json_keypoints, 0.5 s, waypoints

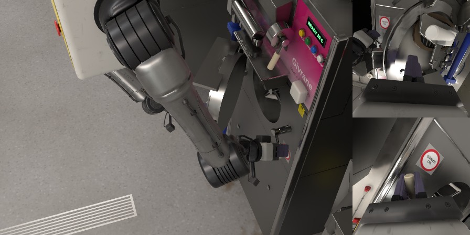R 464 -201 858, 92 -7 -39, -23 70 -68, 17. L 291 37 884, 92 -26 -29, 27 96 0, 0. Base. Camera -104 -841 2049, 20 59 -78, 93 -36 -3
{"right": {"points": [353.5, -193.0, 904.7, 468.1, -214.4, 870.6, 459.5, -188.4, 845.6]}, "left": {"points": [180.5, 67.7, 919.0, 293.7, 46.6, 883.8, 288.3, 27.4, 883.8]}, "base": [0.0, 0.0, 0.000]}

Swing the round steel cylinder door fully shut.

{"right": {"points": [349.6, -188.6, 920.1, 461.4, -216.6, 885.3, 456.2, -208.2, 867.7]}, "left": {"points": [218.7, 27.1, 921.0, 331.9, 6.1, 885.7, 326.5, -13.2, 885.7]}, "base": [-0.1, 0.1, 0.000]}
